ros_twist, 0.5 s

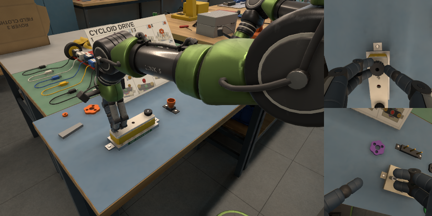R 392 -317 131, 45 -13 -88, 21 -95 25, 49, tips 0 -34 131, 12 33 132, -12 33 132. L 529 141 76, -2 4 -100, 94 -33 -4, 18, tips 0 19 145, 12 -16 147, -12 -17 146. Base. Camera 151 449 449, 47 -68 -56, -83 -56 0

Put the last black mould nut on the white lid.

right_twist: {linear: {x: 0.000, y: 0.000, z: 0.000}, angular: {x: 0.00, y: 0.00, z: 0.00}}
right_gripper: {position: 0.049}
right_thumb: {thumb_x: 0.000, thumb_y: 0.000, thumb_z: 0.000}
right_index: {index_x: 0.000, index_y: 0.000, index_z: 0.000}
right_middle: {middle_x: 0.000, middle_y: 0.000, middle_z: 0.000}
left_twist: {linear: {x: -0.001, y: 0.001, z: -0.014}, angular: {x: 0.00, y: 0.00, z: 0.00}}
left_gripper: {position: 0.004}
left_thumb: {thumb_x: 0.000, thumb_y: 0.000, thumb_z: 0.000}
left_index: {index_x: 0.000, index_y: 0.002, index_z: -0.002}
left_middle: {middle_x: 0.000, middle_y: 0.000, middle_z: 0.000}
cmd_vel: {linear: {x: 0.000, y: 0.000}, angular: {z: 0.000}}
